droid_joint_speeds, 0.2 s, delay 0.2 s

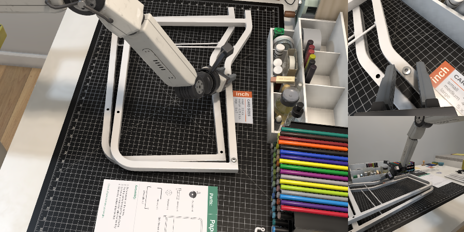R joints -4 81 69 107 45 34, 715 176 53, 48 72 -50, 83 -55 0, 27. Camera 670 -578 913, -8 57 -82, 99 13 -1

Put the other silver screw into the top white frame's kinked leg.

[0.03, -0.18, 0.20, -0.01, 0.02, -0.02, 0.47]
